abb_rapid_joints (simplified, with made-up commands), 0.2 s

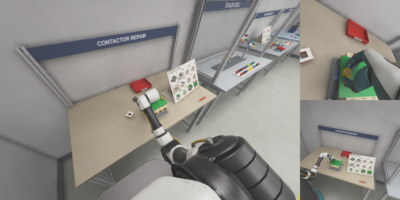R joints 16 6 102 -6 -83 18, 511 -293 118, 0 1 -100, 94 -33 0, 27, tips 15 26 124, 24 68 125, 6 68 126, -10 43 56, -22 42 51. Torso joints 455. Base. Head -32 46. Camera 60 -46 709, 59 -36 -72, -52 -85 0
MoveAbsJ [15.8,5.8,101.9,-5.6,-82.5,18.5], v10, fine, tool0;
g_MoveTo 26.9;
Set_thumb [15.0,26.5,123.5];
Set_index [24.3,68.4,125.3];
Set_middle [6.4,68.4,125.8];
Set_ring [-10.0,43.3,55.8];
Set_little [-21.7,41.9,50.7];
Set_torso [454.9];
Set_base [0.0,0.0,0.0];
Set_head [-31.5,45.9];

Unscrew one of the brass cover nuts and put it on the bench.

MoveAbsJ [20.0,-2.5,92.9,-29.3,-86.8,43.8], v500, fine, tool0;
g_MoveTo 27.5;
Set_thumb [15.1,26.2,123.5];
Set_index [24.3,68.2,125.2];
Set_middle [6.4,69.4,125.8];
Set_ring [-10.0,43.3,58.8];
Set_little [-21.7,40.9,51.7];
Set_base [0.0,0.2,0.0];
